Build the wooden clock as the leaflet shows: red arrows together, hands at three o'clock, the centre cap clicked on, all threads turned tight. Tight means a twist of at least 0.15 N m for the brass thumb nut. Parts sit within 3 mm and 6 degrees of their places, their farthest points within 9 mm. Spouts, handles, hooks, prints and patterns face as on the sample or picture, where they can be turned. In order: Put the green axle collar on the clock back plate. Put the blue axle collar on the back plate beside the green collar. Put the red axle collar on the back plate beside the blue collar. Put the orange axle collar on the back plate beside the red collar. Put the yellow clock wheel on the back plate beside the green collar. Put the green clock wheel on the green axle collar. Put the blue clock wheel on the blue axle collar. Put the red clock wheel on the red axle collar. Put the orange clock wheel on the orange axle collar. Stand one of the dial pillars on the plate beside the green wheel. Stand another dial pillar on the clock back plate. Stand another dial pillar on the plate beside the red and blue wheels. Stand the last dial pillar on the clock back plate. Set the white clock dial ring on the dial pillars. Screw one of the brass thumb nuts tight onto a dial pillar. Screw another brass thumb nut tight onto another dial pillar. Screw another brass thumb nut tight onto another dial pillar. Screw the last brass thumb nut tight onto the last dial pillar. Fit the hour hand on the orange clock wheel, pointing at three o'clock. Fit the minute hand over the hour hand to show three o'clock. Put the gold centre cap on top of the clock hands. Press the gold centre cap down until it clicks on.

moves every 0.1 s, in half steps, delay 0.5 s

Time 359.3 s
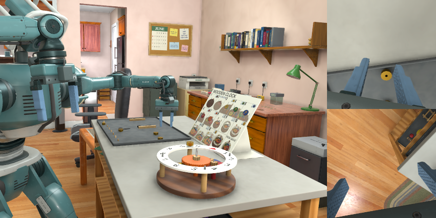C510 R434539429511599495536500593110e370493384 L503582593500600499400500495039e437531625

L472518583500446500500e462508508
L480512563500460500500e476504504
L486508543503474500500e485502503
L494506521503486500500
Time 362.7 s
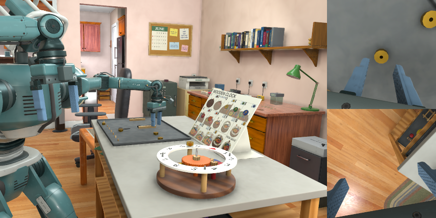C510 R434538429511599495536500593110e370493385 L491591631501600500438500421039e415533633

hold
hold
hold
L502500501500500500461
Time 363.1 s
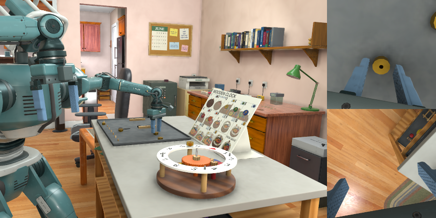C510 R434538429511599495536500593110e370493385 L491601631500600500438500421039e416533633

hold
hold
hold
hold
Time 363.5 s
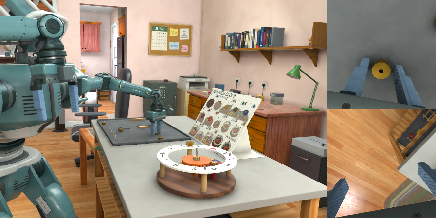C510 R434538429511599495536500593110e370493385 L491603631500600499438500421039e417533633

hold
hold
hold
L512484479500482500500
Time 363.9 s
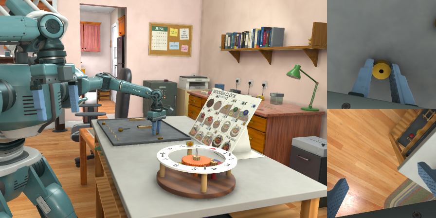C510 R434538429511599495536500593110e370493385 L491603631500600499438500421026e417533633

L525466456500460500500
L537458435500442500500
L546460424500430500500
L551464418500424500500
L546472421500426500500
L533488440500444500500
L523502462500464500500
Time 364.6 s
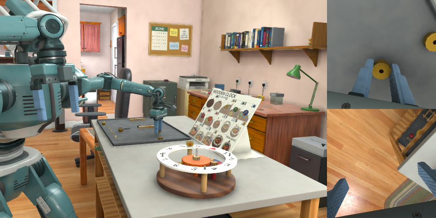C510 R434538429511599495536500593110e370493385 L495599625500600500456500410026e419533632

L512506482498482499500
hold
hold
hold
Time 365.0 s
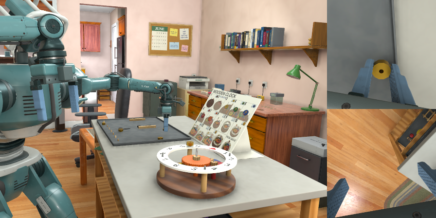C510 R434538429511599495536500593110e370493385 L504591608500600500508500400026e431533628

hold
B502497500
B506493500
B511487500
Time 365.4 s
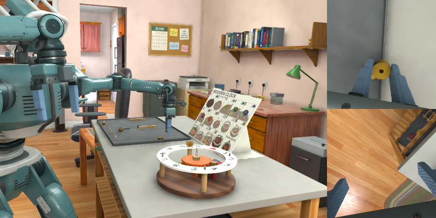C510 R434538429511599495536500593110e370493385 L507592604501600499520499402026e434533627

B516482501
B520478501
B523474501
B526470500
B528467501
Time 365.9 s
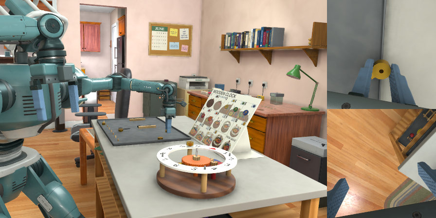C510 R434538428511599495536501593110e370493383 L507592603501600499519499402026e435533625

B530465501
B531465501
B532465501
B532464501
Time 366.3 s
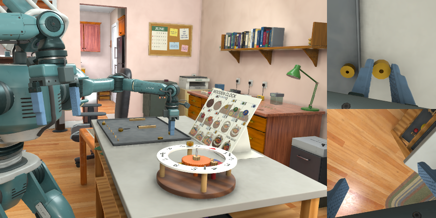C510 R439538416511599495536501593110e375493371 L511592592501600499520499402026e439533613

B530465501
B528467501
B525471500
B523474500
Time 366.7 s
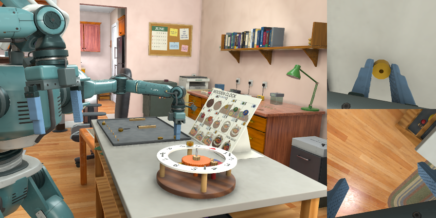C510 R446538397511599495535500594110e382493352 L518592573501600499520499402026e445533595

B520478501
B516482501
B512487500
B507492500
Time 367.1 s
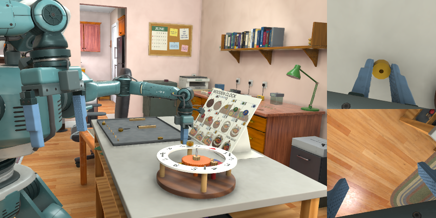C510 R453539378511599496535500594110e389493333 L525592554501600499520499402026e452533576

hold
hold
hold
hold
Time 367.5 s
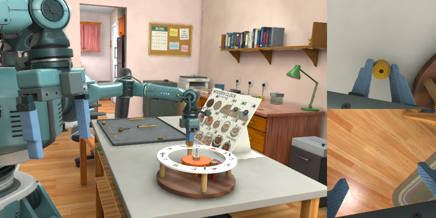C510 R458538366511599496535500594110e395493320 L529592542501600499520499402026e457533563

hold
L503468497500496500500
L507440488500490500500
L519434464500470500500
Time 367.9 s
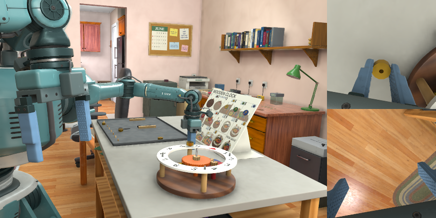C510 R459538363511599495535500594110e395493318 L530592539501600499520499402026e458533561

L535446441500446500500
L547464422500430500500
L551478415500422500500
L550484412500420500500
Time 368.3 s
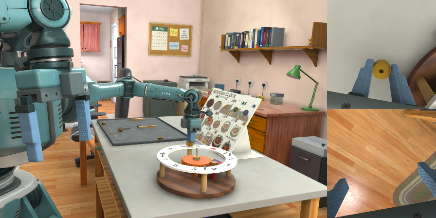C510 R459538363511599495535500594110e395493318 L530590539501600499522499402026e458533561

L551486411500418500500
L551488411500416500500e563484435
L550488412500418500500e562484429
L548490415500422500500
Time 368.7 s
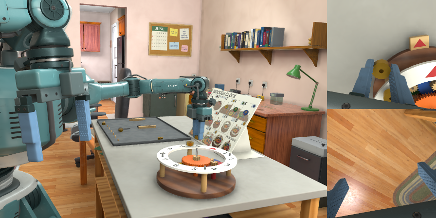C510 R459538363511599495535500594110e395493318 L537578527501600499555499416025e467531555

L545498418500426500500
L535508441500444500500
L522512464500464500500
L510510485498482499500
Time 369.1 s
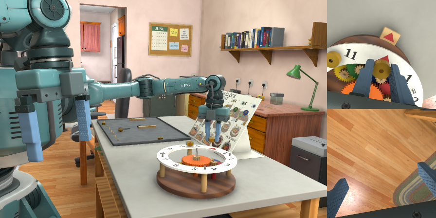C510 R459538363511599495535501594110e395493318 L548575508501600500593499464025e482529542

hold
L500500500
hold
hold
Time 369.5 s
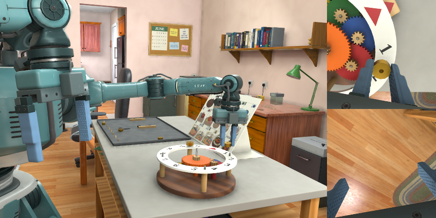C510 R459539363511599495535500594110e395493318 L558574491500600500599500516025e492528527

L500502503
L501506506498500499500
L499508507
L499506504497500500500
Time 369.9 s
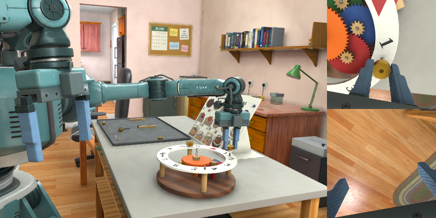C510 R459538363511599495535500594110e395493318 L559575489501600499597499524025e493529525

L500506500
L500508500500500500500
L500510500
L500512500
L500512500
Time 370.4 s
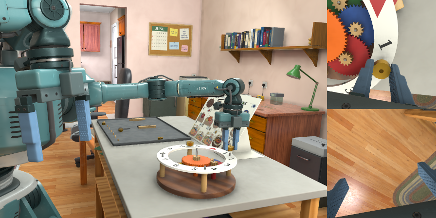C510 R459538363511599495535500594110e395493318 L559576490501600499597499524025e493529526

L499512502
L499506502
hold
hold
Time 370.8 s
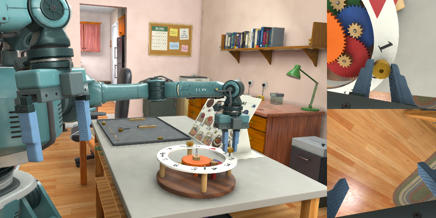C510 R459538363511599495535500594110e395493318 L559578490501600498597499524025e493530526

hold
hold
hold
hold
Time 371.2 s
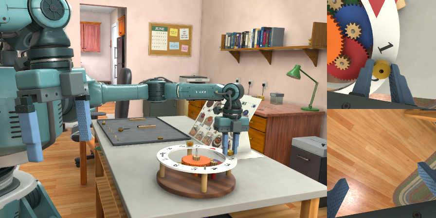C510 R459538363511599495535500594110e395493318 L559580490501600498597499524025e492531526

hold
L499500502500548500500
L499500502500596500500
L499500502500612500500
L499500502500612500500
L500500500500614500500
L500500500500614500500
L500500500500614500500
L501500498500612500500
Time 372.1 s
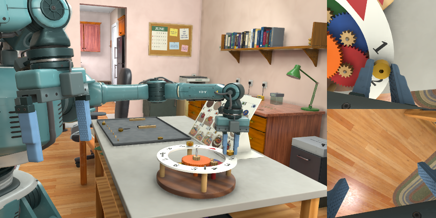C510 R459538363511599495535500594110e395493318 L559580490501600498599499489025e493531526

L501500498500614500500
L501500498500614500500
L501500498500612500500
L500500497500612500500
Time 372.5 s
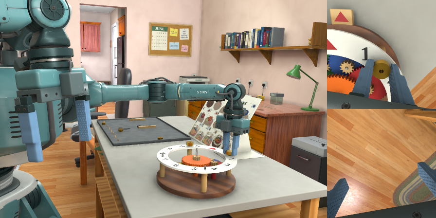C510 R459538363511599495535500594110e395493318 L560580490499600499556499417025e493531525

L500500497500614500500
L500500497500614500500
L498500496500612500500e497494503
L498500496500614500500
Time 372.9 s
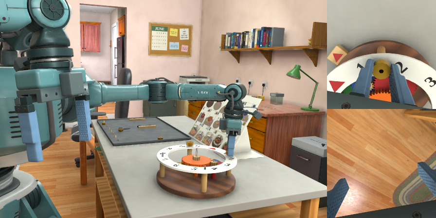C510 R459538363511599495535500594110e395493318 L560580489499600500474500403025e494531524

L498500496500614500500
L497500497500614500500
L497500497500614500500
L497500497500614500500
